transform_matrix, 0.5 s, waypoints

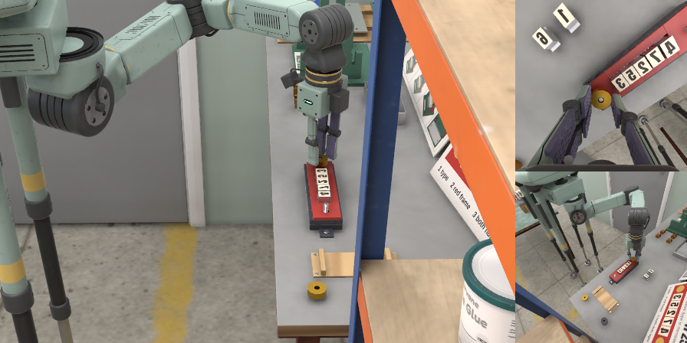R 660 0 840, -1 0 -100, -71 -70 0, 27. Camera 421 -1228 1601, 8 84 -54, 99 -10 -1
matrix: 0.704 -0.710 -0.005 0.660 -0.710 -0.704 0.004 0.000 -0.007 0.001 -1.000 0.840; gripper: 0.027

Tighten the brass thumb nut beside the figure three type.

matrix: 0.744 -0.668 0.001 0.661 -0.668 -0.744 0.001 -0.002 0.000 -0.001 -1.000 0.840; gripper: 0.042
